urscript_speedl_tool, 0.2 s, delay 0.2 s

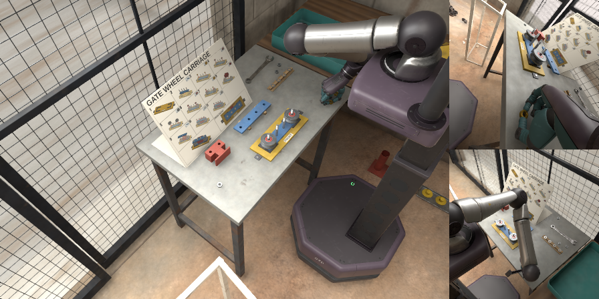R 382 1086 1008, 0 100 0, -94 0 -33, 5, tips 18 32 106, 18 60 107, 7 44 71, -10 40 63, -21 39 57. Base. Camera 1883, -5 81 59, 100 6 0

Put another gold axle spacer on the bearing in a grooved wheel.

speedl(in_tool([0.024, 0.077, -0.163, 0.01, 0.00, 0.27]), a=5)
rq_move(255)
set_thumb([0.000, 0.000, 0.000])
set_index([0.000, 0.000, 0.000])
set_middle([0.000, 0.000, -0.014])
set_ring([0.001, 0.002, -0.013])
set_little([-0.003, -0.002, -0.006])
set_base([0.000, 0.000, 0.00])
